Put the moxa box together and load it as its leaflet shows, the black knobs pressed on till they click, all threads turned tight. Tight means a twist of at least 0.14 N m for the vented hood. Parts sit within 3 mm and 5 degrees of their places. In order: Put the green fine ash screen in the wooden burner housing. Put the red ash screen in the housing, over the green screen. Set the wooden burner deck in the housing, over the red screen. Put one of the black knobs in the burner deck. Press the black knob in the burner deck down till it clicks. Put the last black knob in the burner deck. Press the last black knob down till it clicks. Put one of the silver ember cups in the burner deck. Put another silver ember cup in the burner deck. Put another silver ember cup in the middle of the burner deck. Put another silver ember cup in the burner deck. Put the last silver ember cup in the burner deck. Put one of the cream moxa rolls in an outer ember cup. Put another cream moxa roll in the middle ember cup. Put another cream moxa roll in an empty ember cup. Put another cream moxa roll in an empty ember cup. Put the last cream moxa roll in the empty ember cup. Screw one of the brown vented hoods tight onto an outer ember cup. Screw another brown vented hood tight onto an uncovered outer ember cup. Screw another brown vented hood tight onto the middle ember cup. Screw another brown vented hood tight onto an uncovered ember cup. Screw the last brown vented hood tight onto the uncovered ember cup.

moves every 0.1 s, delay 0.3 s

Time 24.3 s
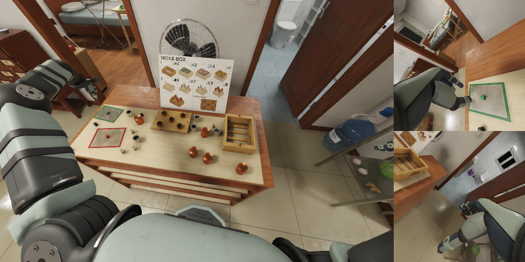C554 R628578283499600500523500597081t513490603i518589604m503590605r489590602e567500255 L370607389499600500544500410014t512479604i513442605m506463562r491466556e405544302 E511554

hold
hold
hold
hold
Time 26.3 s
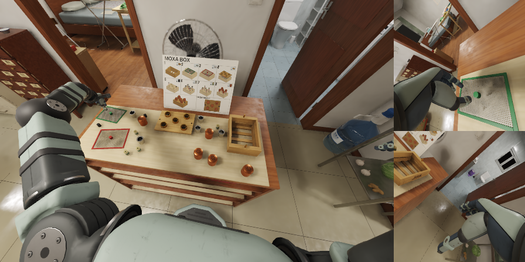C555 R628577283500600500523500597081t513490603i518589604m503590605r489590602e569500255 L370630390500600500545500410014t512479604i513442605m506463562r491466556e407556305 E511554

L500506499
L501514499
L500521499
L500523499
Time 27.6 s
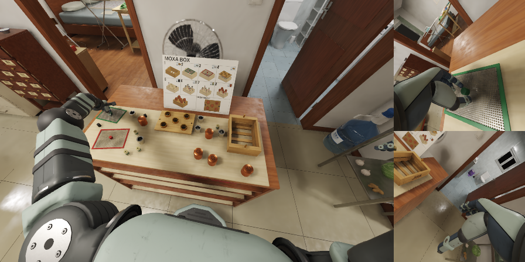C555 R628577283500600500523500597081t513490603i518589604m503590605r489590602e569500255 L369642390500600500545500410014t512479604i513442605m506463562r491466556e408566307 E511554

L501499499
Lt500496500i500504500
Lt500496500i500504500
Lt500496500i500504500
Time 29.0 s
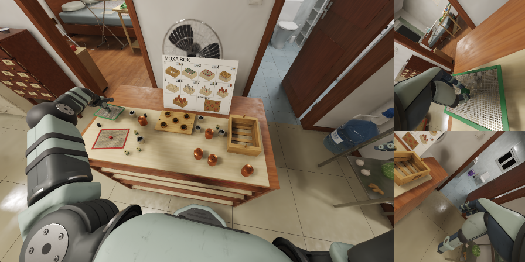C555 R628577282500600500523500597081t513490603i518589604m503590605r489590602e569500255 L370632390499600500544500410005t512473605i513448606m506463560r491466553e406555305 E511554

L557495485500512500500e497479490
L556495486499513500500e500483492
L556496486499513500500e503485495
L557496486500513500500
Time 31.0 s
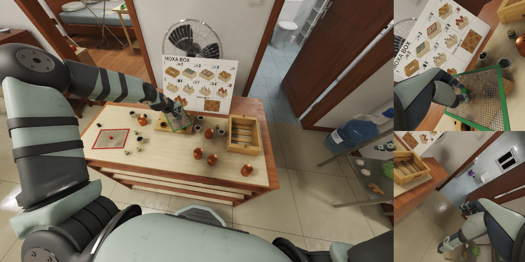C555 R628578283500600500523500597081t513490603i518589604m503590605r489590602e568500255 L482622363500600500460500408005t513473604i513448606m506463560r491466553e433527306 E511554

L556496486500512499500
L556496486500513499500
L555496486500513500500
L555496486501512500500e535509502
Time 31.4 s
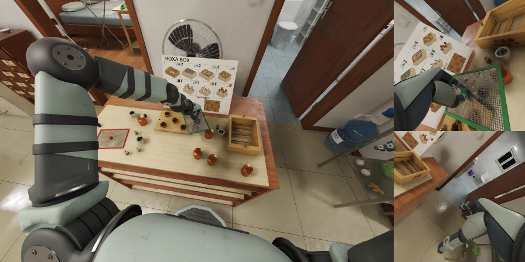C555 R628578283500600500523500597081t513490603i518589604m503590605r489590602e568500255 L505621358499600500445500417005t513473604i513448606m506463560r491466553e448526308 E511554

L554496486501512499500
L554496487500512499500
L554496487500513500500
L554498486500513500500
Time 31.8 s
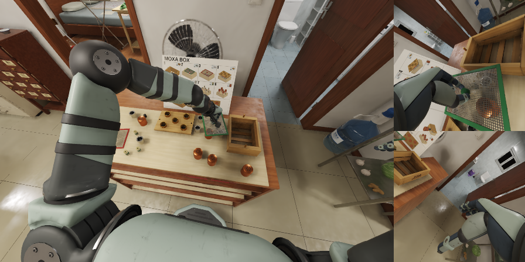C555 R628578283500600500523500597081t513490603i518589604m503590605r489590602e568500255 L529619352500600501430500428005t513473604i513448606m506463560r491466553e462529308 E511554

L551499486500512500500
L540500489500509499500
L526501493501506499500
L512501496
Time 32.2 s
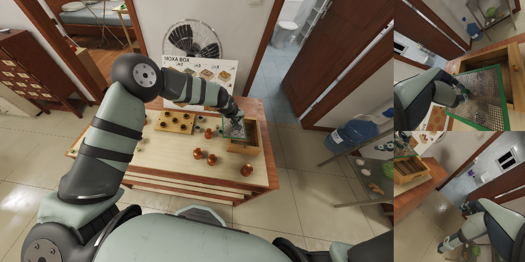C555 R628578283500600500523500597081t513490603i518589604m503590605r489590602e568500255 L552619347500600500418500442005t513473604i513448606m506463560r491466553e478534306 E511554

L503500498
hold
hold
hold
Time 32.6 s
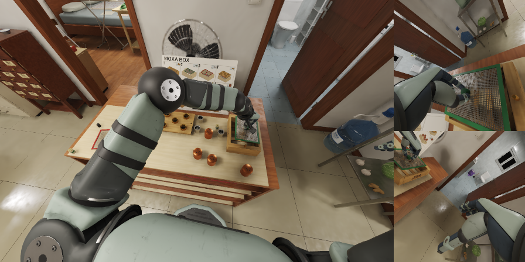C555 R628578283500600500523500597081t513490603i518589604m503590605r489590602e568500255 L562619345500600501414500449005t513473604i513448606m506463560r491466553e483537305 E511554

hold
L498499499
L497499500
L497499500
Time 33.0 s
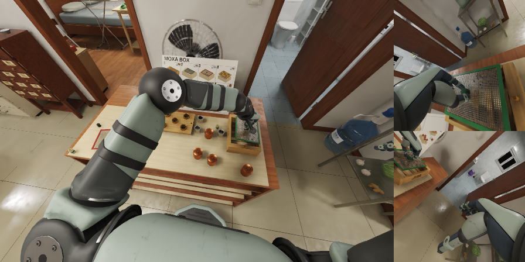C555 R628578283500600500523500597081t513490603i518589604m503590605r489590602e568500255 L562619345500600501414500448005t513473604i513448606m506463560r491466553e483537305 E511554

hold
hold
L498503504501499499500
L497507509501497497500
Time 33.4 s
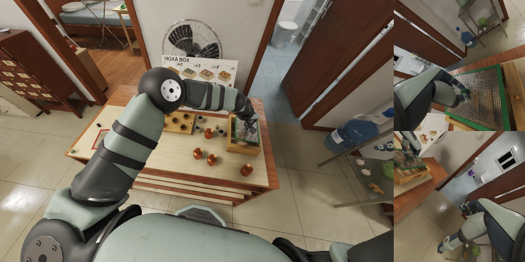C555 R628578283500600500523500597081t513490603i518589604m503590605r489590602e568500255 L562619345500600501414501448005t513473604i513448606m506463560r491466553e483537305 E511554

L497514507
L498519503501499499500
L499522499
L499521499
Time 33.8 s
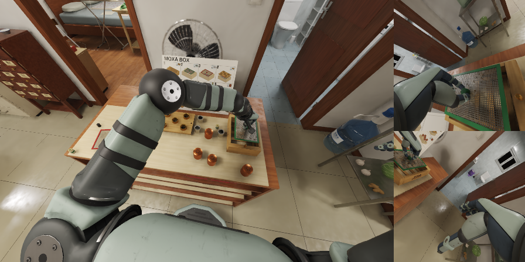C555 R628578283500600500523500597081t513490603i518589604m503590605r489590602e568500255 L561623348503600502416503446005t513473604i513448606m506463560r491466553e483540307 E511554

L499520499
L499517499
L499509499
L498503499
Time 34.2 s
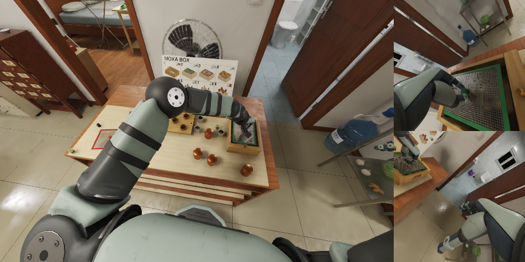C555 R628578283500600500523500597081t513490603i518589604m503590605r489590602e568500255 L561631348502600502416503446005t513473604i513448606m506463560r491466553e484546308 E511554

hold
hold
hold
L499499500
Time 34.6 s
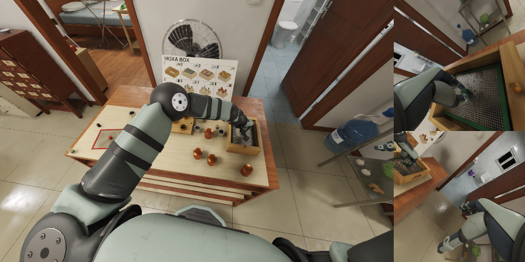C555 R628578283500600500523500597081t513490603i518589604m503590605r489590602e568500255 L561635348503600502416503446005t513473604i513448606m506463560r491466553e485548308 E511554

L499503500
L499506499
L499505498
hold
L499499499
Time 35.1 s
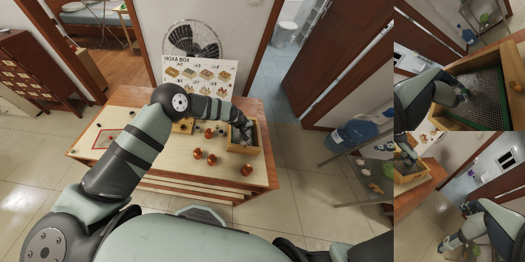C555 R628578283500600500523500597081t513490603i518589604m503590605r489590602e568500255 L561636348502600502416503446005t513473604i513448606m506463560r491466553e485549308 E511554

hold
L499500499
L499503499
L499506499
L499508500
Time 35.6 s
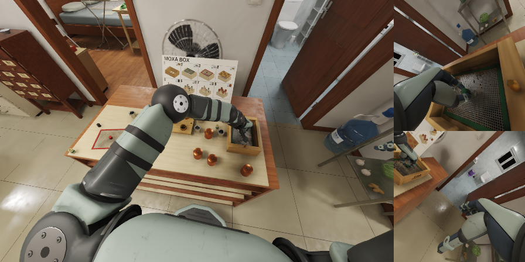C555 R628578283500600500523500597081t513490603i518589604m503590605r489590602e568500255 L561637348503600502416503446005t513473604i513448606m506463560r491466553e485549309 E511554

L499508500
hold
hold
hold
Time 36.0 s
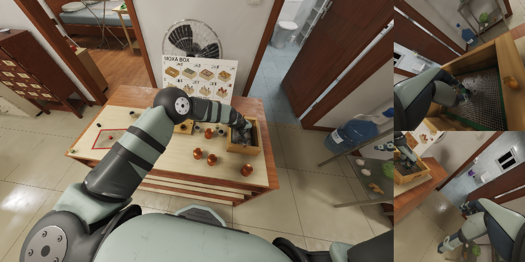C555 R628578283500600500523500597081t513490603i518589604m503590605r489590602e568500255 L561640348503600502416503446005t513473604i513448606m506463560r491466553e486552309 E511554

Lt500498500i501502500
Lt501500500i500501500
Lt500501500i500499500
hold
L499498499t500501500i500499500
L498496499t500502500i500498500
L497486499t500505500i500495500
L495476499500499501500t500504500m500500501r500500501
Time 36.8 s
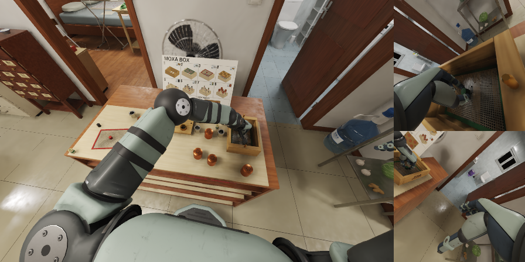C555 R628578283500600500523500597081t513490603i518589604m503590605r489590602e568500255 L561640348503600502416503446007t513475605i513447606m506463560r491466553e486552309 E511554

L484466499499495502500m500500502r500500502e486474499
L470463498498491502500e476467500
L455473499498487501500m500500502
L447489499499485500500
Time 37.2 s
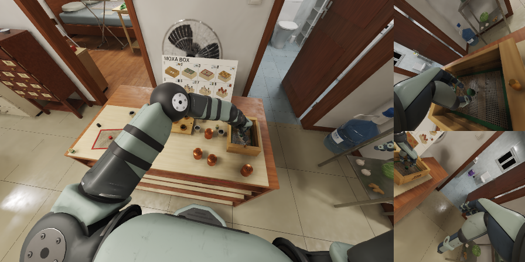C555 R628578283500600500523500597081t513490603i518589604m503590605r489590602e568500255 L559632348501600502417502444013t513479605i513443606m506463561r491466554e483545308 E511554

L443498499499484500500
L443500499500484500500
L444501498500484500500
L442501498500483501500
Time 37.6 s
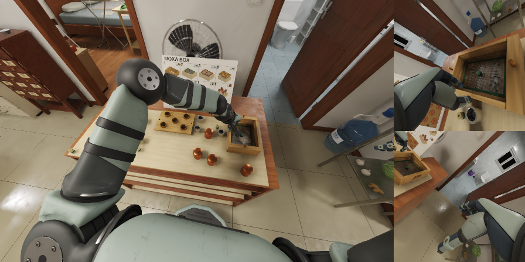C555 R628578283500600500523500597081t513490603i518589604m503590605r489590602e568500255 L538625348500600500430500428014t513479605i513442606m506463562r491466555e469533309 E511554

L442501499499483500500
L443501499500483500500
L443502499500483500500
L443501498500484500500e468496496
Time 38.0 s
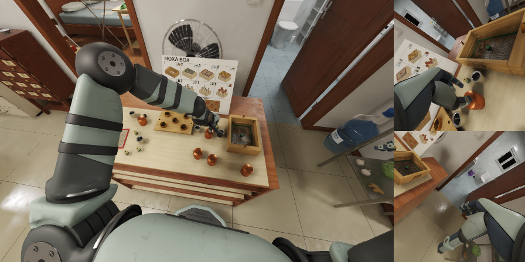C555 R628578283500600500523500597081t513490603i518589604m503590605r489590602e568500255 L515626347500600500450500414014t513479605i513442606m506463562r491466555e455527308 E511554

L443501499500484500500e466498496
L442501499500483501500e467498494
L443501499500483501500e469498493
L444502498499484500500e469499491
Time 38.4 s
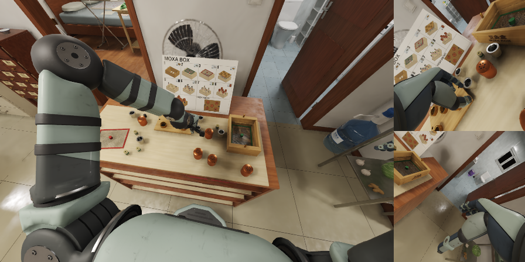C555 R628578283500600500523500597081t513490603i518589604m503590605r489590602e568500255 L492626347500600500472501404014t513479605i513442606m506463562r491466555e442525306 E511554

R499499499 L444501498500484500500e468500490
L443501498500484500500
L443501499500483500500
L444502499500483500500
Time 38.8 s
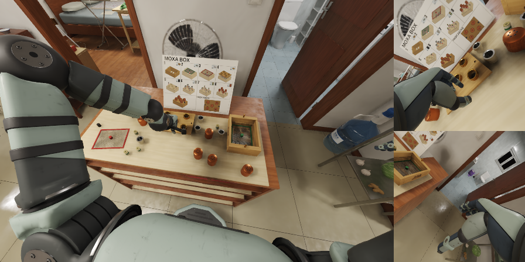C555 R628577283500600500523500597081t513490603i518589604m503590605r489590602e568500255 L468627347500600500495500400014t513479605i513442606m506463562r491466555e428524303 E511554

L444501499500483501500
L444501498500484501500
L443501498500484500500
L443501498500483500500
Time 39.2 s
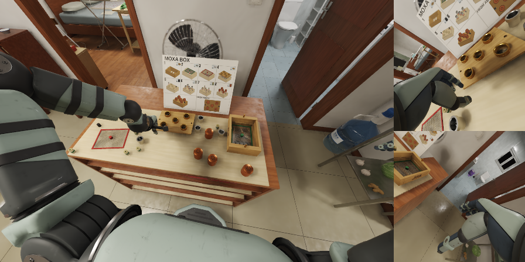C555 R628577283500600500523500597081t513490603i518589604m503590605r489590602e569500255 L445627347500600500519500402014t513479605i513442606m506463562r491466555e415525296 E511554

L443501498500483500500e474509482
L444501499500484501500e476510483
L444502499500484501500
L445501498500483500500
